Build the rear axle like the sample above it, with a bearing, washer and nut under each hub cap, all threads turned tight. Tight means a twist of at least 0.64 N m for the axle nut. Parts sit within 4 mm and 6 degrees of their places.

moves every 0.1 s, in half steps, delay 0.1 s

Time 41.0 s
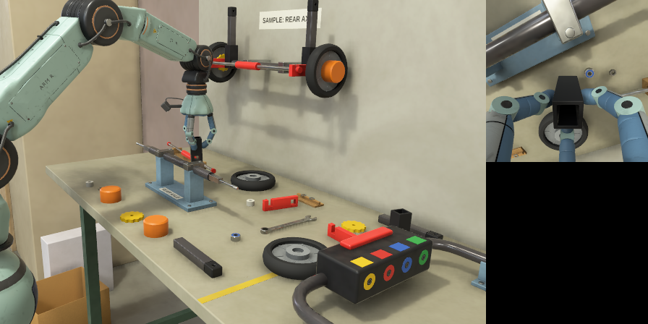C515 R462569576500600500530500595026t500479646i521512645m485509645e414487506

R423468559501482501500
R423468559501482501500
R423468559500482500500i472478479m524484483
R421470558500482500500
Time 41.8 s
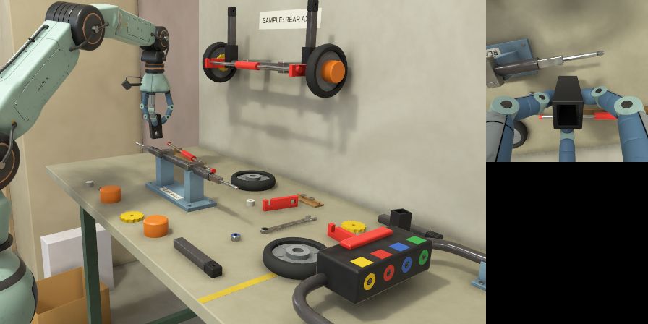C515 R427557601500600500504500600026t500478646i521512645m485509645e401489518

R415500555501482501500
R422502548501484501500
R446514534500488500500
R474524516500494500500t501526485i472477479m523485485
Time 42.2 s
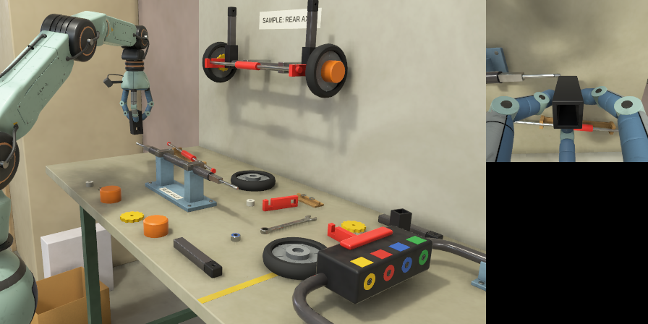C515 R410557612500600500491500600026t500478646i521512645m485509645e393496526

R490518505
hold
hold
hold
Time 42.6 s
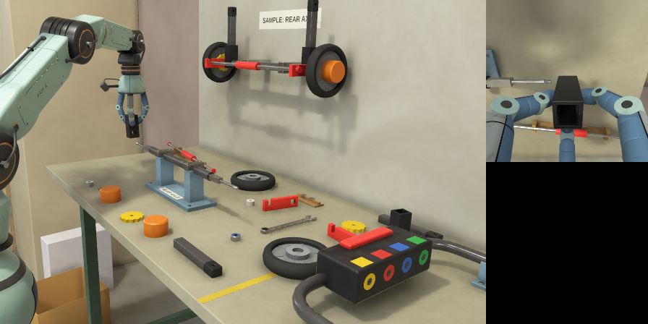C515 R408560613500600500489500599026t500478646i521512645m485509645e392498528

R503512500499500501500t501525486m522485486
R504522498
R507526498497500503500
R506524497497500503500t501526485m521485485
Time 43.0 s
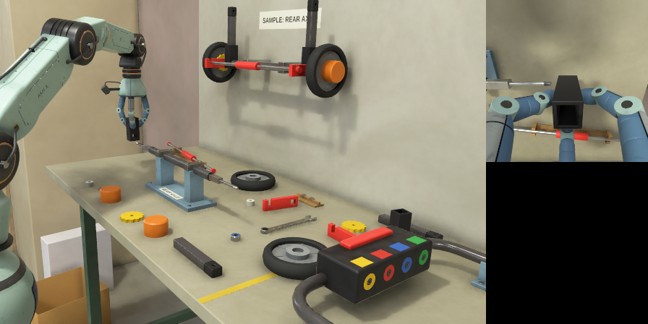C515 R408563613499600499489501599026t500478646i521512645m485509645e392498528

R508524494497500503500
R511520488
R519510474499498501500
R527502462
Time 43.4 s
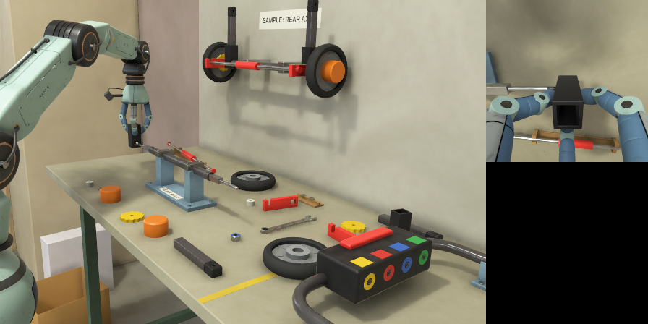C515 R410568611498600497489502599026t500478646i521512645m485509645e394499529

R530498457501496501500
R530498457501496501500t501526485i472477478m521486486
R527498459503492503500
R523498464506490503500
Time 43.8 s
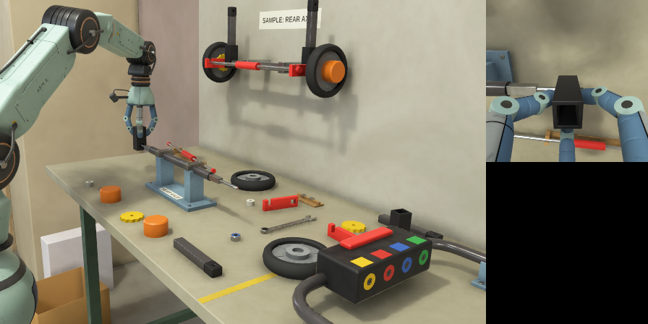C515 R417568602496600498486501599026t500478646i521512645m485509645e397491521

R517496473506492503500
R513498480503494503500t501526486m520486487
R508500488
R507502496t501526485i472476478
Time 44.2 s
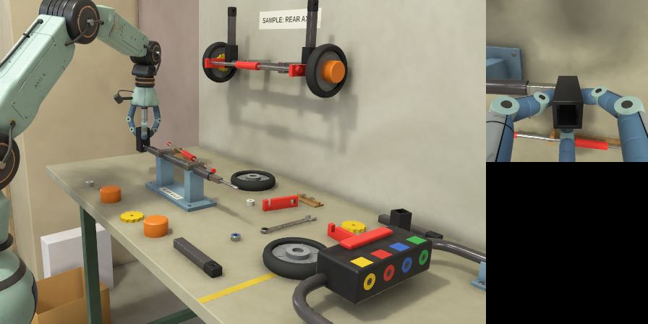C515 R421568596494600502480497598026t500478646i521512645m485509645e399486515

R506502500
R504502501t501525485m519486487
R503504503499504499500
R503504503496508496500t501524487i475478481m516488490
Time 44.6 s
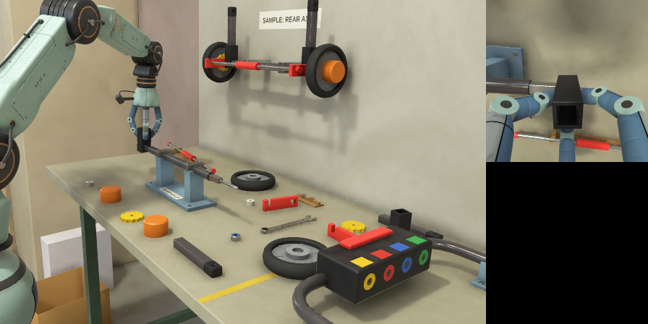C515 R421568596494600501481498598026t500478645i521512645m485509645e399486515

R503502500494512495500t501526485i472477478m519486487
R501502499494514495500t501527485i472476478m519486488
R501500499496508496500t501526485
Rt501525486m518486488
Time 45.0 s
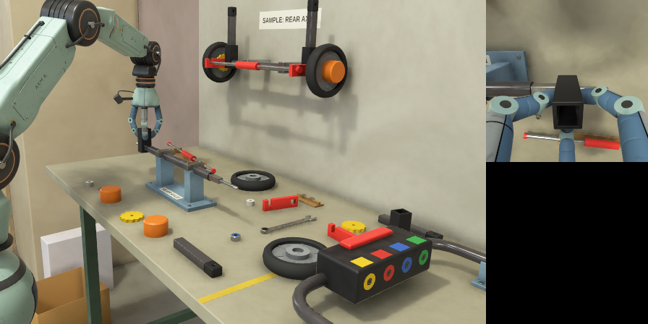C515 R422568596498600498489502599026t500478645i521511645m485509645e399487516

Rt501520490i478479484m512490493
Rt501518491i480480486m509491495
R501500499t501520490
R511500485t501522489
R520500472
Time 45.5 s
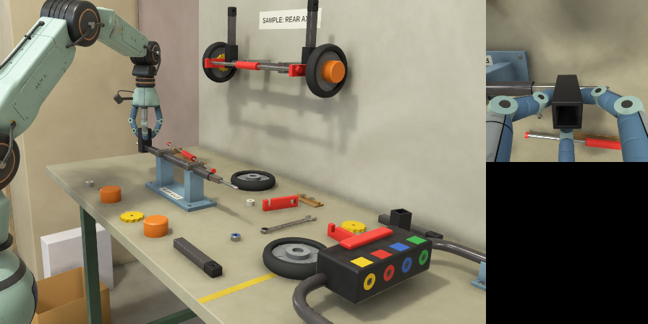C515 R422568596498600497489502599027t500478645i521511645m484508646e399487516

R523500470
R520502472
R515500478
R511500485
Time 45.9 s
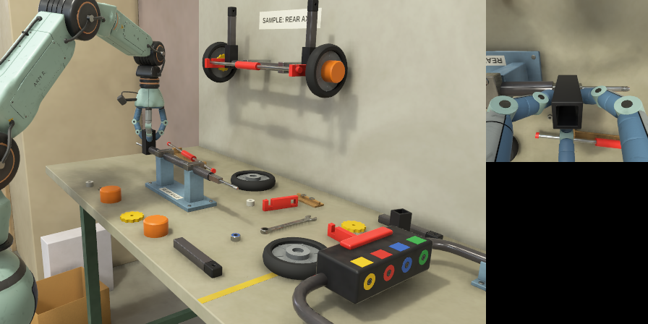C515 R427568589498600498489502599027t500478645i521511645m484508646e400484512

R505502494
R504500496t501523488i478479484m510491494
Rt501525486i475477481m513489491
Rt501527484i472476478m516487489
R503500497t501522489i477480484m514489492
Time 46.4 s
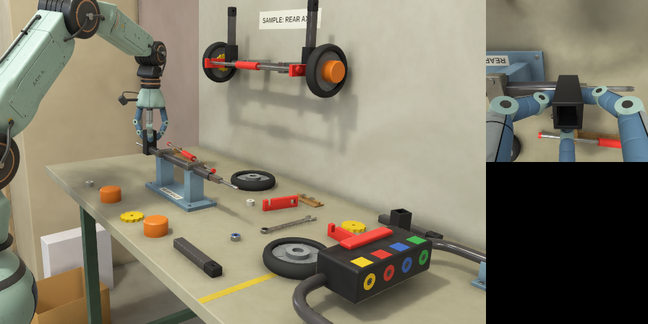C515 R427568588498600498489502599027t500479645i521512645m485509645e401483511

R501500499t500508497i492493496m505496498
R500500500t500499500i501500500m499501500
Rt500497500i503501500m497501500
Rt500495500i504502500m495502500
Rt500485500i511506500m483509500
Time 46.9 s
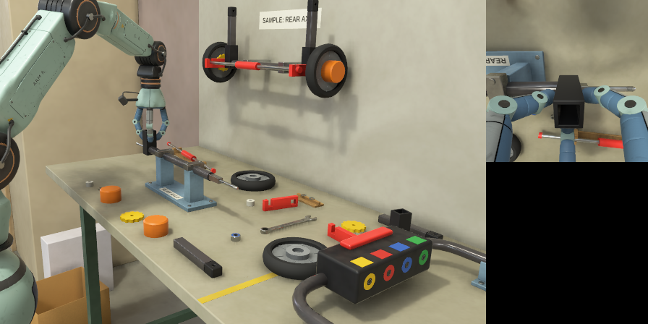C515 R427568588498600497489502599032t500476645i524514646m483510646e401483511

Rt500488501i513507501m486508501
Ri508504501
Ri501501501
Ri498499500
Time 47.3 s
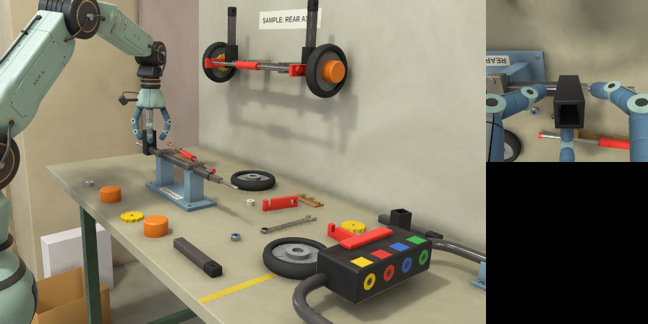C515 R427568588498600497489502599059t500464646i534520647m469518647e400483511

R500496503
R500476500
R500456500t500499500
R500448500
R500454500
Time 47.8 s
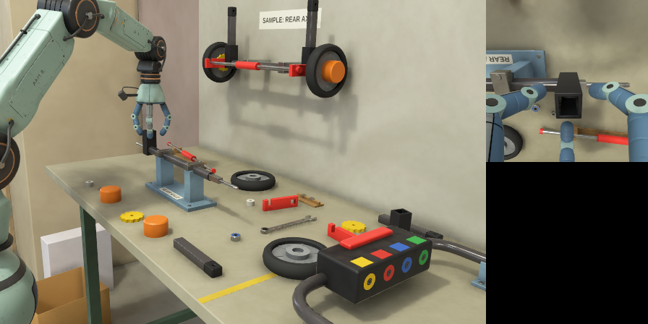C515 R427563589498600497489502599058t500464646i533519647m468518647e400482510

R500474500
R500492500
hold
hold
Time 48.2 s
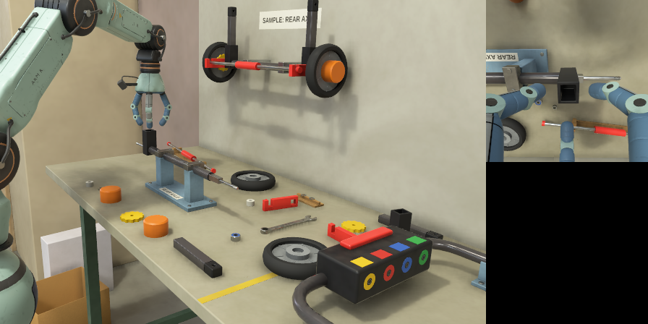C515 R427557589498600497489502599059t500463646i533519647m468518647e399482509

R515490481500502500500t500496500i503502500m496502500
R533484459500504500500
R556490443500504500500
R574502438500504500500
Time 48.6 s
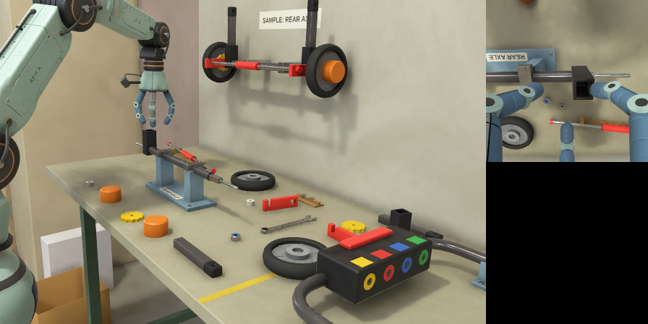C515 R432555583498600498491502600064t500460646i535520647m466520647e400479506

R586508435500506500500
R587508433
R586506432499504499500
R586506432500506497500
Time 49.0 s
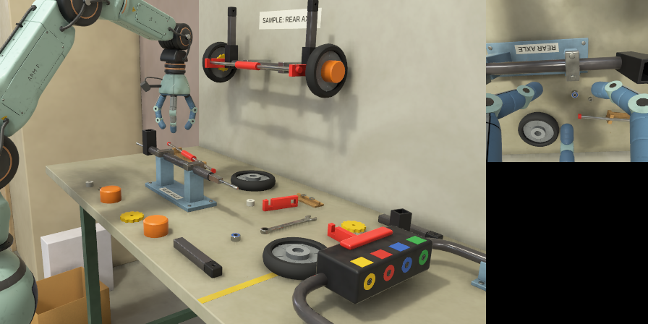C515 R451556568498600498494502600066t500459646i535521647m465520647e405477499

R584506434500506497500
R586508432499504499500
R584508434499504499500
R587508433500506497500
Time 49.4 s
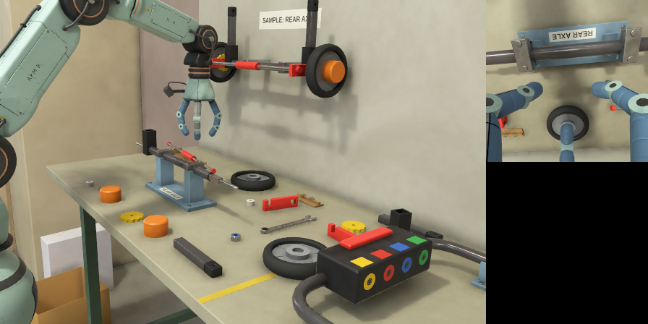C515 R470558553498600498498502600066t500459646i535521647m465520647e411477494

R584508434501506499500
R584510434500504500500
R584510434499504499500
R584512434500506497500
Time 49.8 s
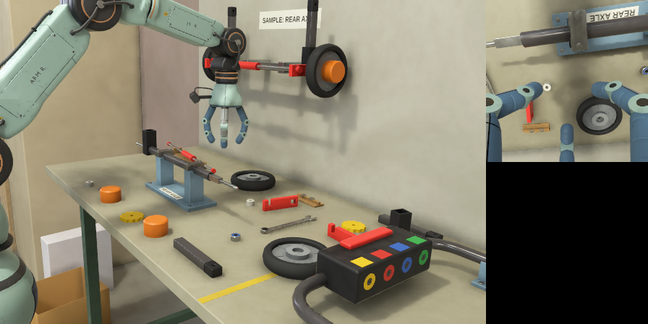C515 R488560539498600499502501600066t500459646i535521647m465520647e419480490

R587516433500506497500
R584520434499504499500
R583522435500504500500
R581524436501506499500
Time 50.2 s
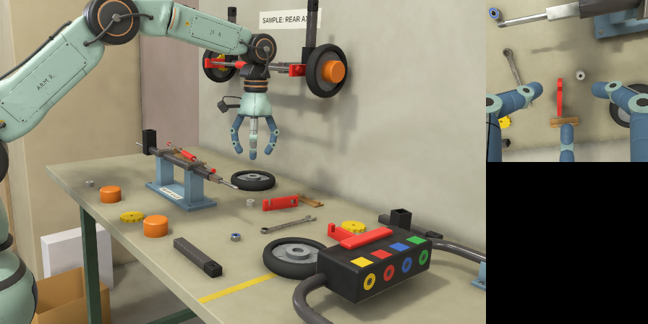C515 R507563524499600499506501600066t500459646i535521647m465520647e430487487

R583528435500506497500
R583530435500504497500
R580528438500504497500
R574526441500506497500
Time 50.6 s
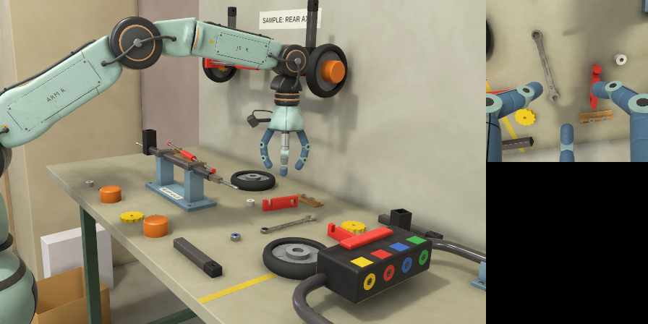C515 R526569510499600500510500600066t500459646i535521647m465520647e442499483

R561522453
R546518466500502500500
R522508482
R507504496
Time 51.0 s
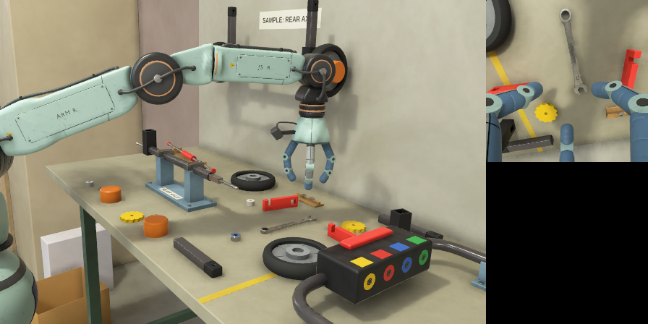C515 R538574501499600500512500599066t500459646i535521647m465520647e454515479

R500498500
R500500500
hold
B502497500
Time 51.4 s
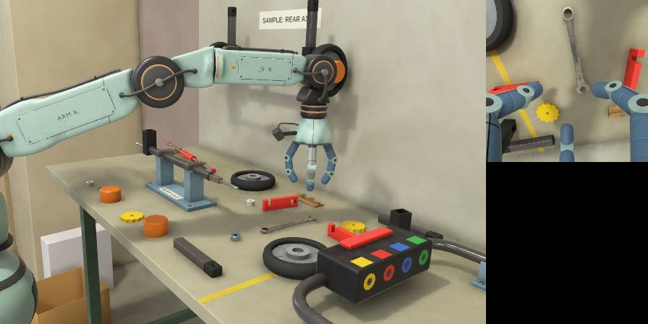C515 R538574500500600500512500599066t500459646i535521647m465520647e454517478

B505491500
B508485500
B511480500
B514476500
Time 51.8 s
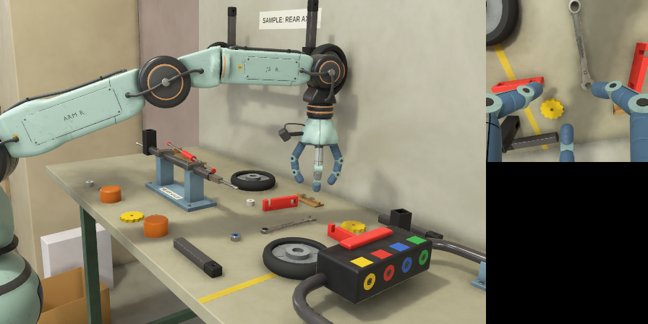C515 R543574498500600500512500599066t500459646i535521647m465520647e458517477

B517472500
B518469500
B520466500
B520465500
